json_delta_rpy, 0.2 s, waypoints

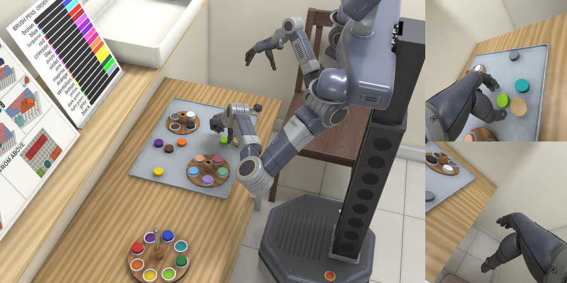R 402 -342 118, 0 0 -100, 100 0 0, 96, tips 15 -12 123, 21 106 124, 4 106 125, -13 107 122, -28 104 102. L 444 48 45, 0 0 -100, -71 71 0, 52, tips 15 -13 125, 24 -80 125, 6 -80 125, -10 -40 66, -22 -39 60. Base. Camera 63 1384 1357, 22 -68 -70, -95 -31 0

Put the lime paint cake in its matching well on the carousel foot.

{"right": {"position": {"x": -0.1, "y": 0.1, "z": 0.1}, "rotation": {"roll": 0.1, "pitch": 0.0, "yaw": 0.0}}, "left": {"position": {"x": -0.3, "y": 0.3, "z": -3.1}, "rotation": {"roll": -0.1, "pitch": -0.1, "yaw": 0.1}, "grip": 0.50, "thumb": {"thumb_x": 0.0, "thumb_y": -4.5, "thumb_z": 0.0}, "index": {"index_x": 0.0, "index_y": 4.5, "index_z": 0.0}, "middle": {"middle_x": 0.0, "middle_y": 4.5, "middle_z": 0.0}, "ring": {"ring_x": 0.0, "ring_y": 0.0, "ring_z": 0.2}, "little": {"little_x": 0.9, "little_y": 0.1, "little_z": 0.1}}}
